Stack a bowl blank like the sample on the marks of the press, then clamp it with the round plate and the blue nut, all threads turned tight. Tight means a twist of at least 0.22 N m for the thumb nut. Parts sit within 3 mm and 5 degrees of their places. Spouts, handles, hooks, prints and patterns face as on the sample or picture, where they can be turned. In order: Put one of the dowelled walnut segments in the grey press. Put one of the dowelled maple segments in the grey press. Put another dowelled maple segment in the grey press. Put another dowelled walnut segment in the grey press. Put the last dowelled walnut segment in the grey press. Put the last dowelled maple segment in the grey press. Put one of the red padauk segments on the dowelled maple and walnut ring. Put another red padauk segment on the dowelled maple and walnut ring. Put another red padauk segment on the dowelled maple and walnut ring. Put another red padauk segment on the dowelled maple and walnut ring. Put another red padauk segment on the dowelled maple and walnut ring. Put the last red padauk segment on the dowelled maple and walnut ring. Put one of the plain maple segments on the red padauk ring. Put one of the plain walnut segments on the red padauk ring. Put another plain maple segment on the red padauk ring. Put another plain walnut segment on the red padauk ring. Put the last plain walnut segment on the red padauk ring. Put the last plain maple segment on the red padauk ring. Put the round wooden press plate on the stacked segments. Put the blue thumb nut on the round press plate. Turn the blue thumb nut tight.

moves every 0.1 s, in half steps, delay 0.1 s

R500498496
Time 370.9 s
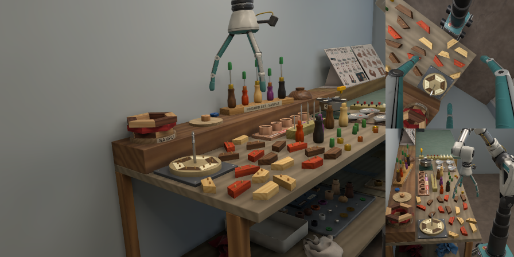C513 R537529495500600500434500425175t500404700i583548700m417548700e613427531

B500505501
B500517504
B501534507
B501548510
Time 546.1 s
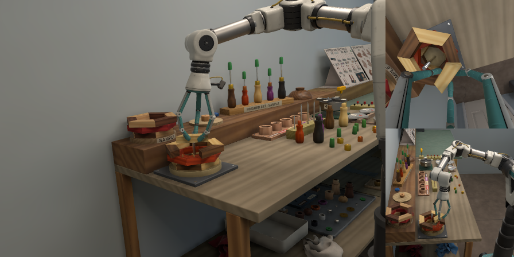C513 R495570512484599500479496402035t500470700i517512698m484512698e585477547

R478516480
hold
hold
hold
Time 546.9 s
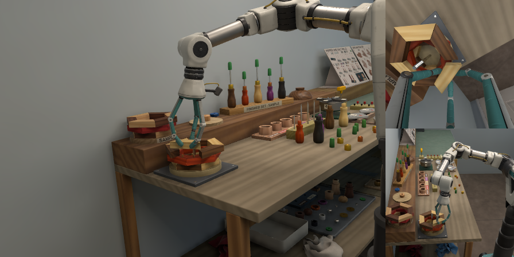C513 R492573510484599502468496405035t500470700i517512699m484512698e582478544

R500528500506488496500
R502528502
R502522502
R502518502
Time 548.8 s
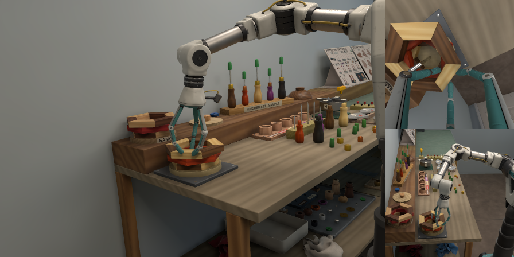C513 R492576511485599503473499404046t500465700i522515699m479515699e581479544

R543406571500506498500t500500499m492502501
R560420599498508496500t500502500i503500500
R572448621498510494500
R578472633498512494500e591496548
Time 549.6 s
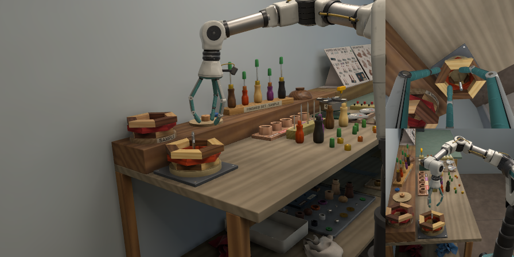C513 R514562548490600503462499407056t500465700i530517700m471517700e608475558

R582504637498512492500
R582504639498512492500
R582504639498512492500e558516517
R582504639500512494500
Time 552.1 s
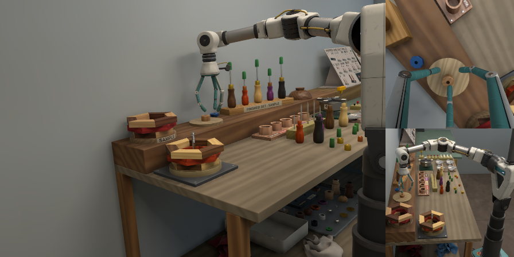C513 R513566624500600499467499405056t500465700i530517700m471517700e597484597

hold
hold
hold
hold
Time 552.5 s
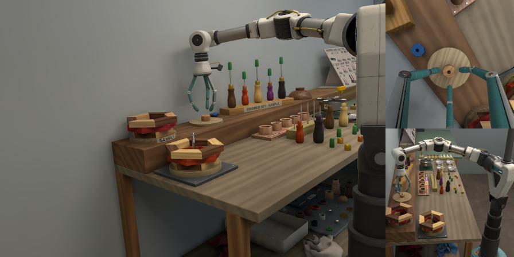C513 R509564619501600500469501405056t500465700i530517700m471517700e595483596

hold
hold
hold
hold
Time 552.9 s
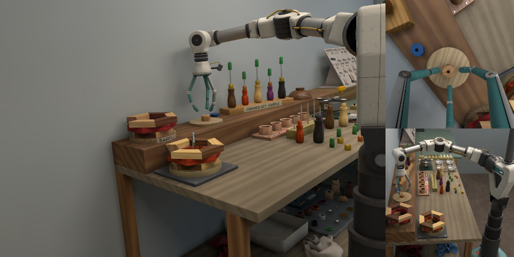C513 R510565622500600500469500405056t500465700i530517700m471517700e596484597

hold
hold
R502516496 B500500500
R502536498
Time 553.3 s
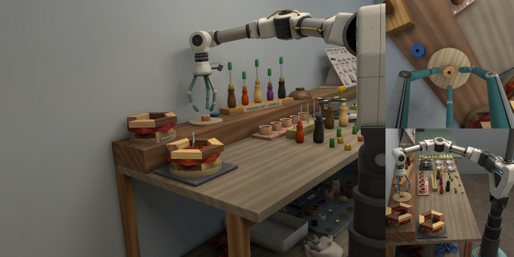C513 R509565622500600500469500405056t500465700i530517700m471517700e595484597

R502552500
R500548500
R502532498
R500514496502500502500
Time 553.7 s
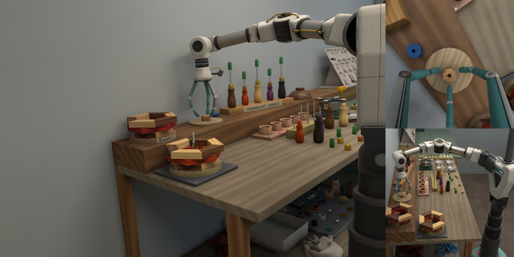C513 R509572622501600500469500405056t500465700i530517700m471517700e595487597

hold
hold
hold
Rt500503500i497499500m503498500
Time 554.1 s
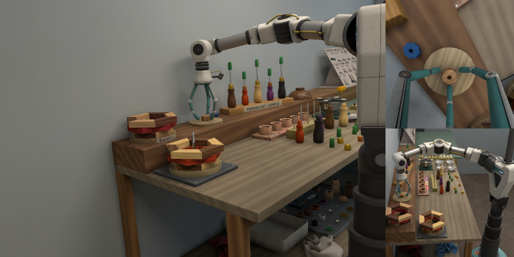C513 R509574622500600500469500405055t500465700i530517700m471517700e595488597

Rt500505500i495498500m505497500
Rt500505500i496497500
Rt500505500i496497500m505497500
Rt500505500i496497500m505497500
Rt500505500i495498500m505497500
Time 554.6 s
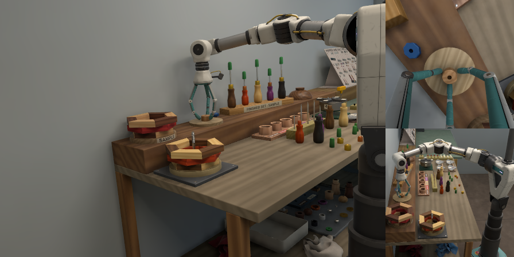C513 R509574622500600500469500405040t500473700i523513700m478513700e595488597

Rt500505500i495498500m505497500
Rt500501500i499499500m502499500
Rt500508497i490494496m511494496
Rt500515495i481489493m520489492
Rt500520493i475486490m525485489
Rm524486490
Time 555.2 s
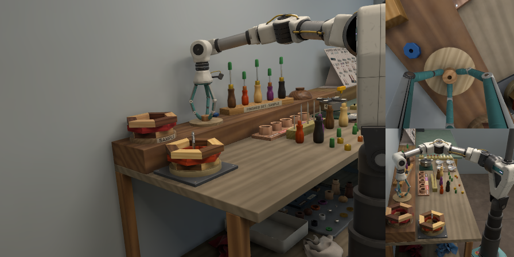C513 R509574622500600500469500405034t500476699i521512699m481511699e595488597

Ri476485491
R502492496t500518495
R502488496500498500500
R502474486500492500500
R498458472500480500500
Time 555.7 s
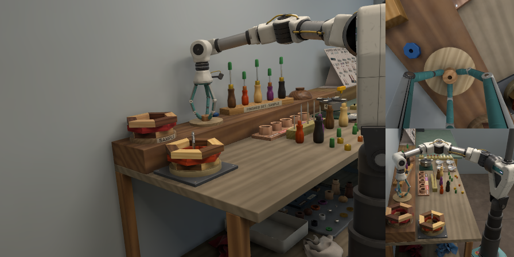C513 R509573622500600500469500405034t500477699i521512699m481512699e595487597

R493446442500454500500
R488440412500428500500
R486438386500406500500
R484436370500394500500
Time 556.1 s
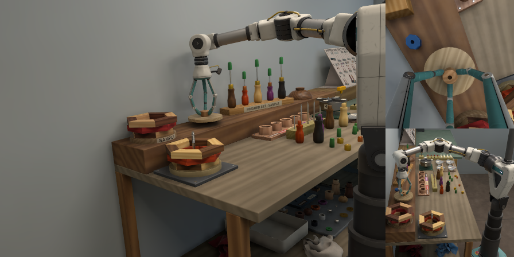C513 R508565611500600500503500400034t500477699i521512699m481512699e596483597

R482436364500388500500e486470488
R482436364500386500500e480468484
R482434364500386498500
R482438364500386498500
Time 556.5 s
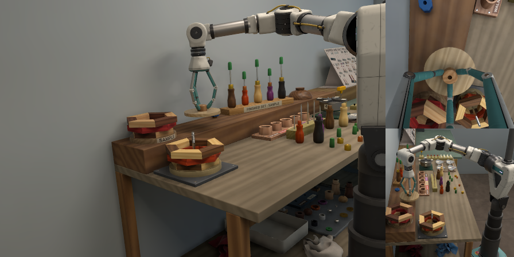C513 R504555589500600500562501421034t500477699i521512699m481512699e594477595

R484450362500386498500
R482466360498384500500
R482480358498382500500
R482492358498380500500e449496471
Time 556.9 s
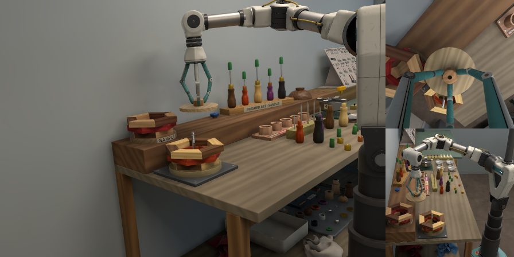C513 R502549570500600500594500467034t500477699i521512699m481512699e587475591

R482502358500382500500e445498467
R482514360500384500500e439504463
R484530368500390500500e441514465
R484544380498400500500
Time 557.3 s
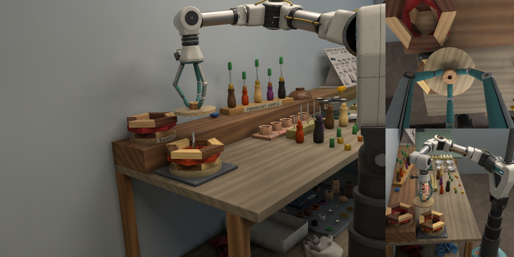C513 R498550547500600501595500532034t500477699i521512699m481512699e577474584

R488550404498418500500
R493544428498438500500
R495528456500464500500m523485491
hold
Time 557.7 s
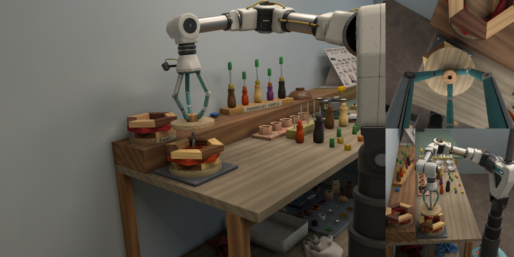C513 R496558532500600500571500571034t500477699i521512699m481512699e570478580

R502502492500494502500
hold
hold
hold
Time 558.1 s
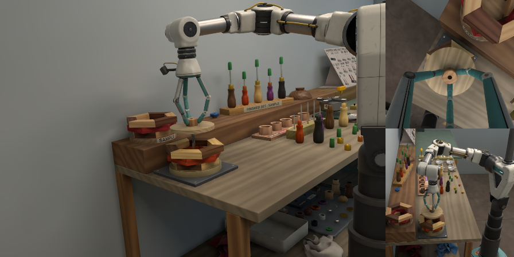C513 R496559531500600500567500574034t500477699i521512699m481512699e570478580

R500504496
R500514494502500498500
R500522496
R500528496
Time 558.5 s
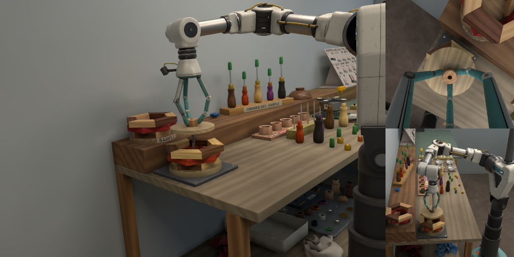C513 R496560530500600500567500574034t500477699i521512699m481512699e569479580

R502536496
R502544496
R502546496
R500542496
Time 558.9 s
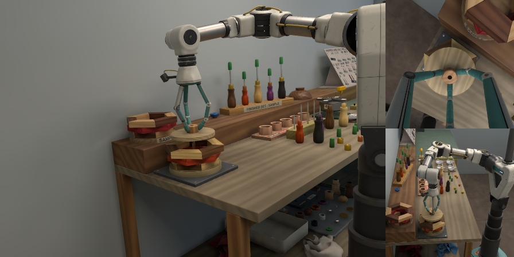C513 R496568530501600501567499574034t500477699i521512699m481512699e568483580

R500532498
R502522496
R502512498t500517495i476484490m523484490
hold
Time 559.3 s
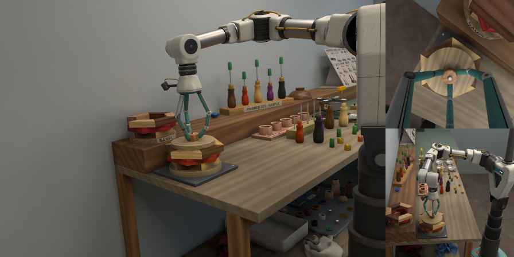C513 R496572530501600501567499574034t500477699i521512699m481512699e568485580

hold
Rt500509498i487492496m512492496
Rt500501500i500501500m500501500
R500498496t500499500i501501500m499501500
R502494496t500499500i501501500m499501500
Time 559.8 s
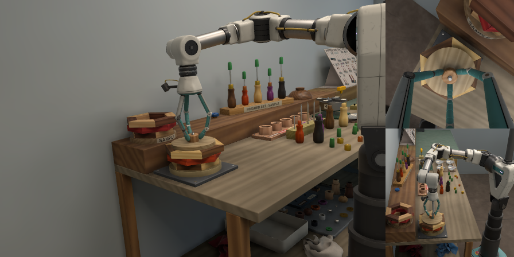C513 R496573530500600501567499574037t500475699i522514699m480513699e568485580

R502476498t500498500i501500500m499500500
R502454502500504500500t500497500i502501500m498501500
R506442526500520502500t500493500i506503500m493504500
R513444556500540502500m493504500e540474527
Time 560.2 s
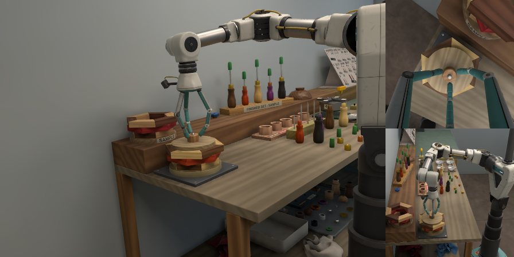C513 R496567531500600501569499572045t500471699i525515699m476514699e569483581

R522464596500564502500e561482543
R528482624500582502500e575494553
R532498639500594502500m499500500e581502555
R533502643500598502500e579508551
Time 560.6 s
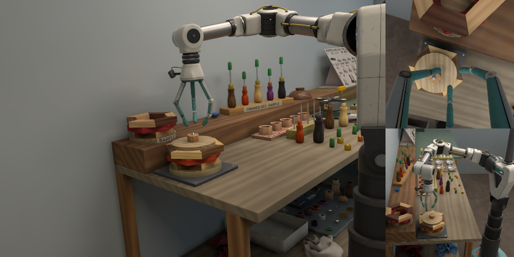C513 R500564552499600500595501532054t500467699i529517699m471517699e580481588

R533504643502598502500e573506543
R533504643502598502500e571510539
R533504643502598502500e567506533
R533504643502598502500
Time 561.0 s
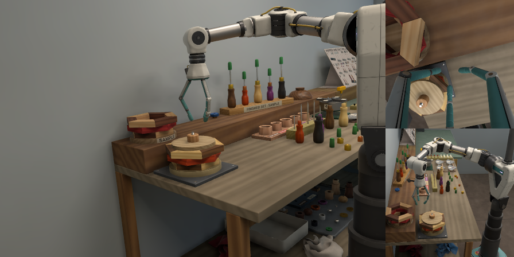C513 R505564573498600501599502484054t500467699i529517699m471517699e592482595

R531502643504598502500
R531502643504598502500
R531502643504598500500
R533504643504598500500
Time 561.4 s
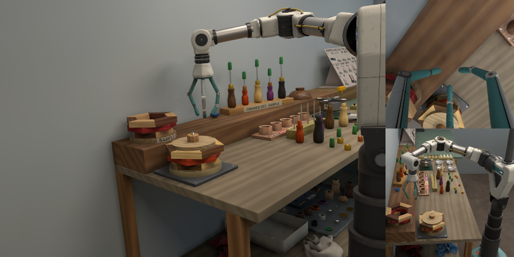C513 R510565600499600503571503429054t500467699i529517699m471517699e599483598

R533504643504598500500
R531504643504598500500
R531504643504598500500
R530502641504598500500e482510494
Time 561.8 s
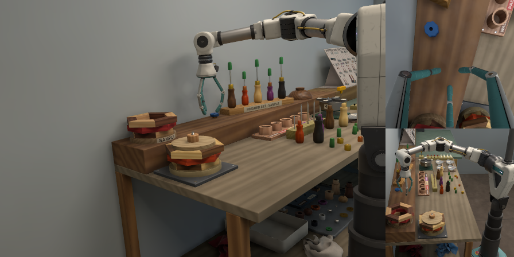C513 R515567624502600504523504403054t500467699i529517699m471517699e601485599

R528502636506592500500e470512491
R526500626506584500500
R522500602504570498500
R517500578504554498500
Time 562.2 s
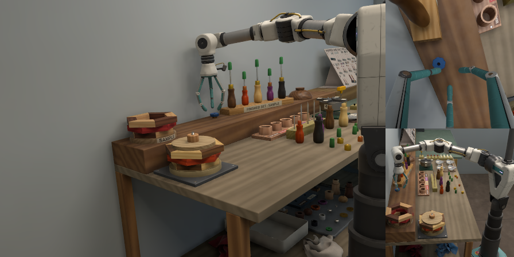C513 R519567643504600504481505402054t500467699i529517699m471517699e596487598

R511498546504534500500
hold
R504496502
hold
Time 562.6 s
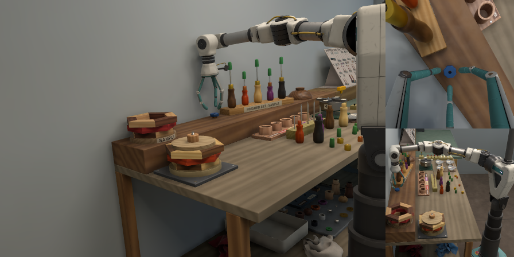C513 R520567649505600505466506406054t500467699i529517699m471517699e593489597

R502498496500500500500
hold
hold
hold
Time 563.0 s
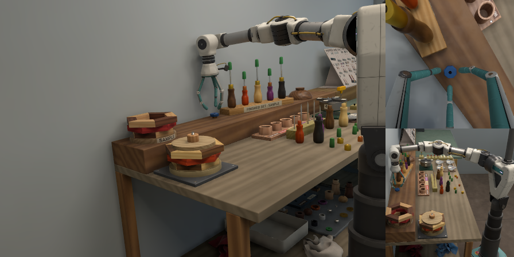C513 R520568649505600505466506406054t500467699i529517699m471517699e593489596

R504516496
R504536496
R506550496
R504548496
R502530496
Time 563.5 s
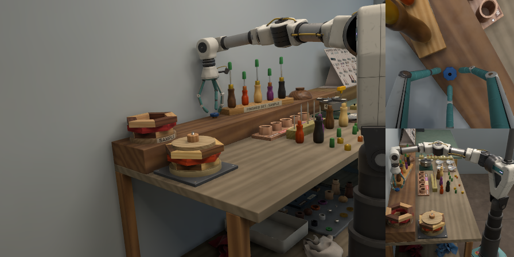C513 R521574649505600505466506406054t500467699i529517699m471517699e593492597

R502514496
hold
hold
hold
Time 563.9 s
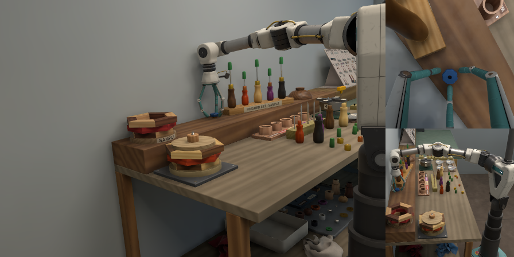C513 R521577649505600505466506406054t500467699i529517699m471517699e592493597

hold
hold
R504496494
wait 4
Rt500504500i496498500m504498500
hold
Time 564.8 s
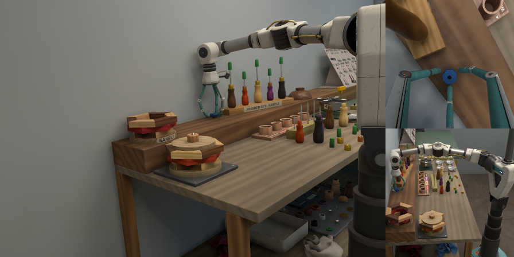C513 R521577649505600505466506406053t500467699i529517699m471517699e593493597

Ri496497500m504497500
Rt500504500i496497500m504497500
Ri496498500m504498500
Rt500503500i496498500m504498500
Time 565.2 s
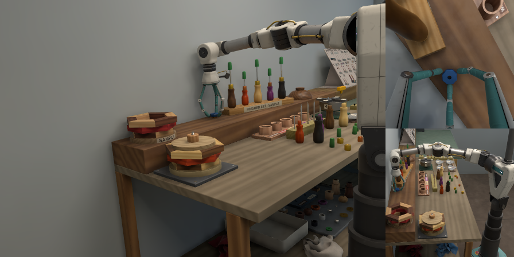C513 R521577649505600505466506406039t500474699i522513699m477513699e593493597

Rt500503500i496498500m504498500
Rt500499501i501500500m499500500
Rt500506498i492495497m509495497
Rt500513496i482490494m518490494
Rt500519494i475486491m525486491
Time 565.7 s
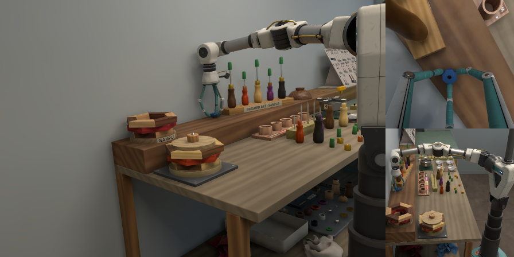C513 R521577649505600505466506406036t500475699i521512699m479512699e593493597

Rt500517495
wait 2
R502494496
R502492496
R502484492500494500500
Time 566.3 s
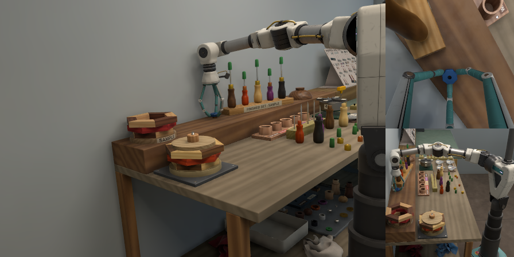C513 R521576649505600505466506406034t500476698i520511699m480512699e593493597

R500472484500484500500
R497466464500462500500
R493470442500432500500
R489480420500404500500
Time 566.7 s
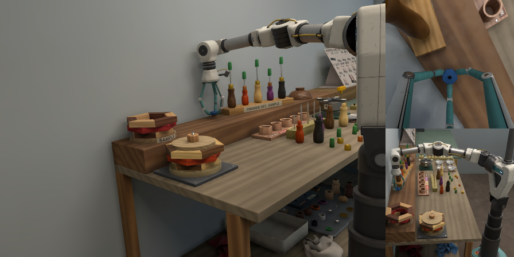C513 R520573646504600505478506403034t500476698i520511699m480512699e596490598

R484484404500384500500
R484486398500376500500
R484486394500372500500
R484488394500370500500e522490506
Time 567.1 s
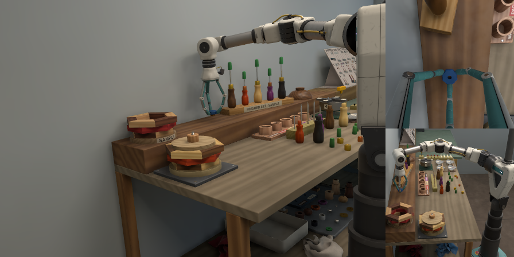C513 R517571632500600507540506408034t500476698i520511699m480512699e603488600

R482486396498370500500
R482486396498370500500
R482486396498370500500
R482486396500368500500
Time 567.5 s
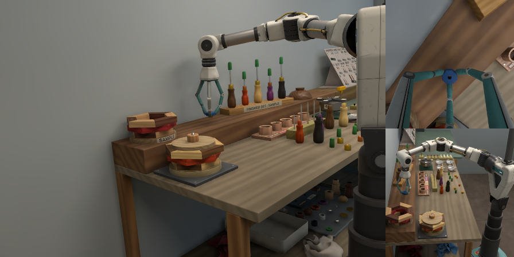C513 R514569616496600505591506458034t500476698i520511699m480512699e606486601

R482488396500368500500
R480488398500368500500e486500496
R480488398498370500500
R480486398498370500500
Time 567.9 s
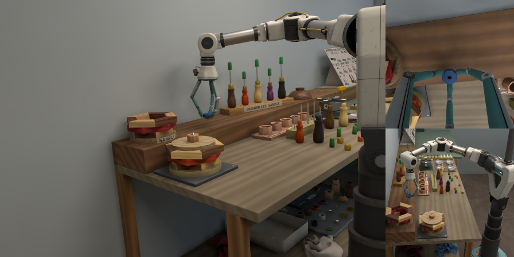C513 R511568599493600501595506531034t500476698i520511699m480512699e604486600

R480486398500370500500t500516496i475488491m525487491
R480488398500370500500
R478486396500368500500e458500485
R478486396498370500500e450500481
